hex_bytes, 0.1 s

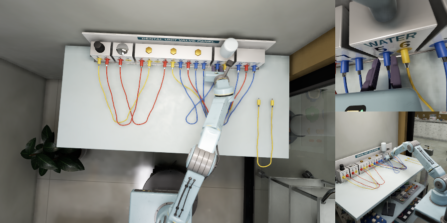R 251 1206 317, 4 64 76, 100 1 -6, 25. Base. Camera 1264, 0 100 9, 100 0 0

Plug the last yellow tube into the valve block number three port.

81C80F7B7800800800A84800800800
